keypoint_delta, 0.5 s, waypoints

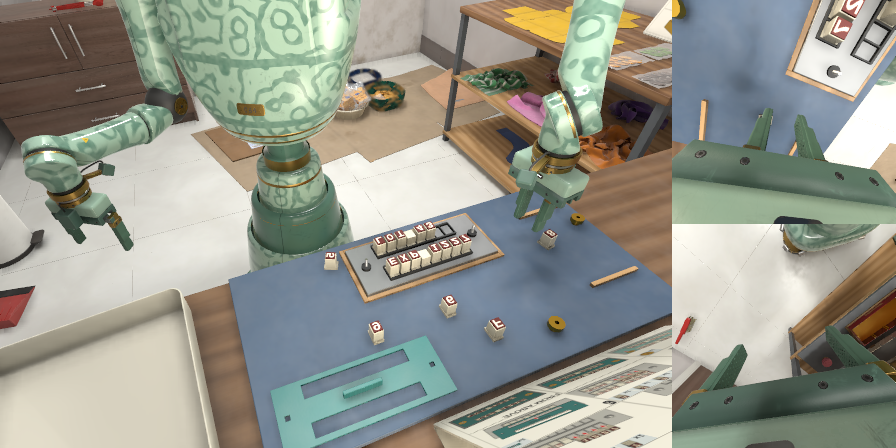R -535 583 594, 0 100 0, 98 0 -22, 110. L 329 504 531, -1 100 0, -47 -1 88, 32. Base. Camera 585, -4 69 73, 100 5 0

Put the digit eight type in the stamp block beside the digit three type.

R500500500 L547510495497501503505500497 B500500500
